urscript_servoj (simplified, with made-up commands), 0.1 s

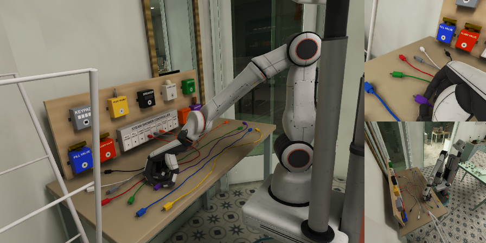R joints -32 -8 137 47 15 -27, 434 339 -2, -13 40 -91, 95 30 0, 2, tips 25 49 154, 26 84 157, 9 61 105, -14 57 94, -30 56 84. Torso joints 326. Base. Camera -161 821 485, 65 -70 -30, -75 -65 -10
servoj([-0.5550, -0.1365, 2.3836, 0.8124, 0.2680, -0.4656])
rq_move(251)
set_thumb([0.025, 0.049, 0.154])
set_index([0.026, 0.084, 0.157])
set_middle([0.009, 0.061, 0.105])
set_ring([-0.014, 0.057, 0.094])
set_little([-0.030, 0.056, 0.084])
set_torso([0.326])
set_base([0.000, 0.000, 0.0000])

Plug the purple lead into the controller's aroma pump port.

servoj([-0.5557, -0.1354, 2.3849, 0.8181, 0.2668, -0.4705])
rq_move(255)
set_thumb([0.026, 0.060, 0.149])
set_index([0.028, 0.073, 0.151])
set_middle([0.009, 0.061, 0.100])
set_ring([-0.014, 0.057, 0.089])
set_little([-0.030, 0.056, 0.081])
